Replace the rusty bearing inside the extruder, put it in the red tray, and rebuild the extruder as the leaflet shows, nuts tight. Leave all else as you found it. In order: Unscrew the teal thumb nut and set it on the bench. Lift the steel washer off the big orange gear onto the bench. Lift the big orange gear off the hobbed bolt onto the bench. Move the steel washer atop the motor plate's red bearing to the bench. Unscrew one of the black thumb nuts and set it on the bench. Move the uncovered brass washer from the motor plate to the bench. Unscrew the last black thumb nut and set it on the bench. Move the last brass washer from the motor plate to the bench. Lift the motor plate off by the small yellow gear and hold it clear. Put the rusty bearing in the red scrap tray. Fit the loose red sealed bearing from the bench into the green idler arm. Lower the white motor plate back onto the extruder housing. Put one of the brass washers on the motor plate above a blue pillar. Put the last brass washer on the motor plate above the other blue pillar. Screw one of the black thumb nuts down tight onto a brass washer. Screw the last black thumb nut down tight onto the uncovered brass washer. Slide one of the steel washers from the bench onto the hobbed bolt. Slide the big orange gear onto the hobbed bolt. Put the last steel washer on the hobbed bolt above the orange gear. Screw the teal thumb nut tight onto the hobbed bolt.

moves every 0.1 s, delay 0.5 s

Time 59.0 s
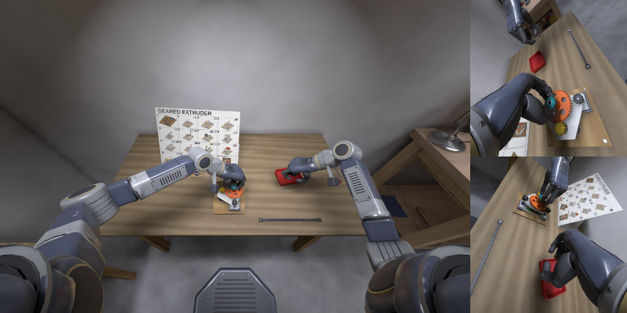C550 R560647343499600500406499533011t517529607i518565608m506544574r490540566l479539559e594613263 L497653338499600500405499468022t515473624i524437625m506435625r490460559l479460554e407596290 E500550

L499499499500451500500
L499500498500450501500e543508510
L498500498500450501500
L498500498500451501500e545496518
L499500498500452501500
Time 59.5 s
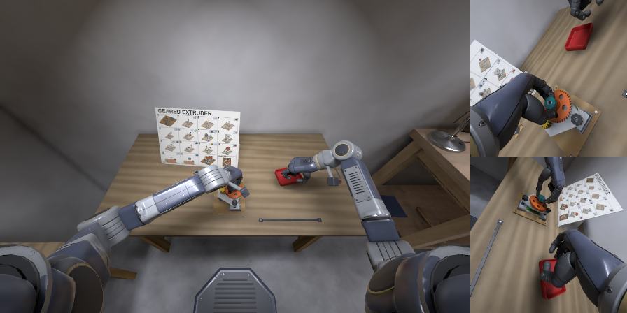C550 R560647343499600500406499533011t517529607i518565608m506544574r490540566l479539559e594613263 L497653338500600500460500408023t514473624i524437626m506435625r490459557l478459551e416611280 E500550

L500500498500468501500
L500500498499488500500
L498500499499497500500
hold
hold
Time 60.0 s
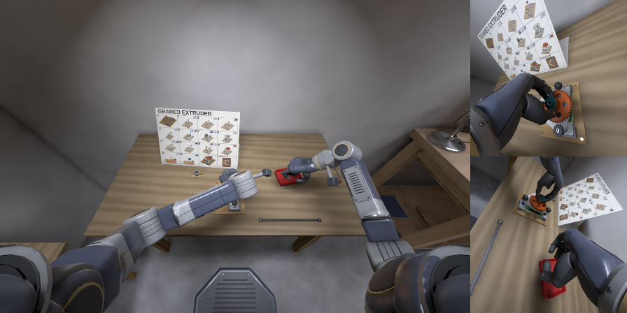C550 R560648343499600500406499533011t517529607i518565608m506544574r490540566l479539559e593613263 L497653339501600501550500413022t515473624i524437626m506435625r490458556l478458551e438615285 E500550

L499500499500502500500t501491498i499505499m500504499r500499500
L499500499500503500500t500497500i500502500m500501500
L499499498500504500500t500501500i500499500m500499500r500501500
L499499498500509500500t500502500i500498500m500498500r500501500
L499498499500526500500t500503500i500497500m500497500e476503494
